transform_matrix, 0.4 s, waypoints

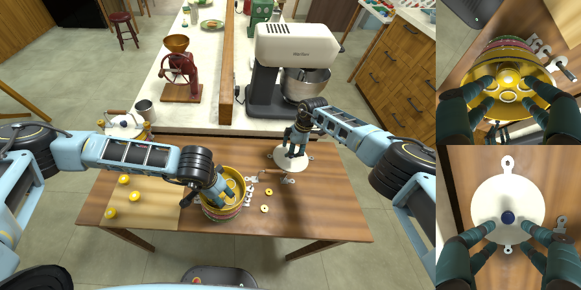R 595 -263 62, 0 0 -100, -100 -2 0, 36, tips 18 -26 131, 19 26 131, -19 26 131, -19 -26 131. L 364 22 144, 20 -19 -96, 70 72 0, 45, tips 19 30 131, 19 -31 131, -19 -30 131, -19 29 131. Base. Head 4 53. Camera 129 4 682, 60 4 -80, 6 -100 0
right matrix: 0.016 -1.000 -0.002 0.595 -1.000 -0.016 0.003 -0.263 -0.003 0.002 -1.000 0.062; gripper: 0.036; thumb: 0.018 -0.026 0.131; index: 0.019 0.026 0.131; middle: -0.019 0.026 0.131; ring: -0.019 -0.026 0.131
left matrix: -0.688 0.698 0.197 0.364 0.672 0.716 -0.188 0.022 -0.273 0.003 -0.962 0.144; gripper: 0.045; thumb: 0.019 0.030 0.131; index: 0.019 -0.031 0.131; middle: -0.019 -0.030 0.131; ring: -0.019 0.029 0.131
base: 0.000 0.000 0.000
head: 0.065 0.919

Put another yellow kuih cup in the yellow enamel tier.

right matrix: 0.016 -1.000 -0.002 0.595 -1.000 -0.016 0.002 -0.263 -0.002 0.002 -1.000 0.062
left matrix: -0.618 0.762 0.191 0.383 0.729 0.647 -0.222 0.062 -0.293 0.002 -0.956 0.193; index: 0.019 -0.030 0.131; ring: -0.019 0.030 0.131
head: 0.064 0.918
